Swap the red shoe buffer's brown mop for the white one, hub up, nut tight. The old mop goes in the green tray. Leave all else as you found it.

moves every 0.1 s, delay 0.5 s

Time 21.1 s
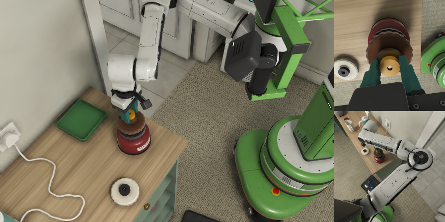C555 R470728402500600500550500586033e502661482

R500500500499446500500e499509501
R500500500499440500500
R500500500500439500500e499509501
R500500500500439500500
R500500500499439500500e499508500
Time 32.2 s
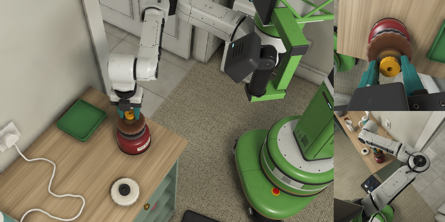C555 R470727402500600500405500532041e501668482

R500499500500560500500
R500499500500557500460e502488498
R501500500500536500500
R501500500500513500500
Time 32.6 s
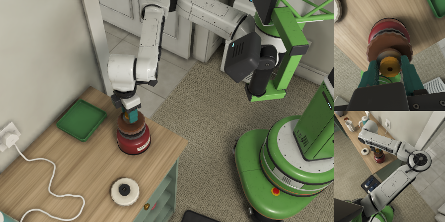C555 R470727402500600500466500594041e502664482

hold
hold
hold
R499499499500496500500
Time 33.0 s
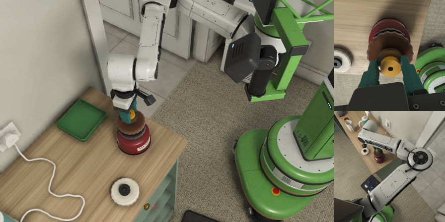C555 R470727402500600500547500588041e503659481

R499499499500475500500
R499499499499452500500
R500499499499441500500e498511501
R499499499500439500500
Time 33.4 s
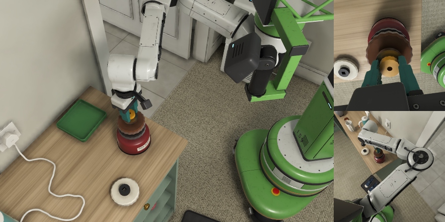C555 R470727402500600500551500586032e503659481

R499499499500438500500e499509502
R499499499499438500500
R499499499499438500500e499509501
R500499499499438500500
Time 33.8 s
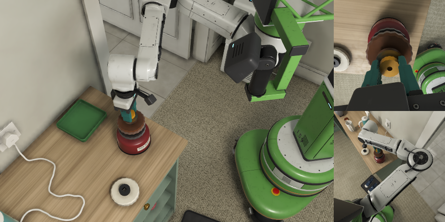C555 R470727402500600500507500600032e502663482

R500499499499438500500e499510501
R500499499500439500500
R500499499500439499500e499507500
R500499499500438499500
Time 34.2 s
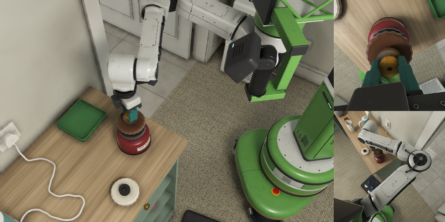C555 R470727402500600500427500568032e502667482

R500499499500438499500e498507498
R500499499500438499500
R500499499500438499500e499508500
R500499499500438499500
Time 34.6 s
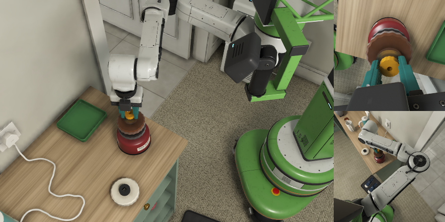C555 R470727402500600500401500485032e501671483

R500499499500438499500e499505499
R500499499500438500500
R500499499500438500500e499505499
R500499499500438500500
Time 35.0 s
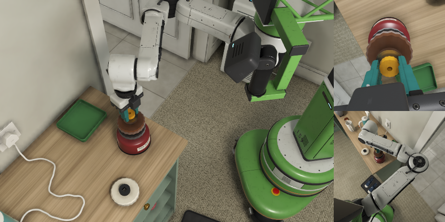C555 R470727402500600500441500419032e501673483

R500499499500439500500e499503498
R499499499500443500500
R499499499500463500500
R500499499500485500500
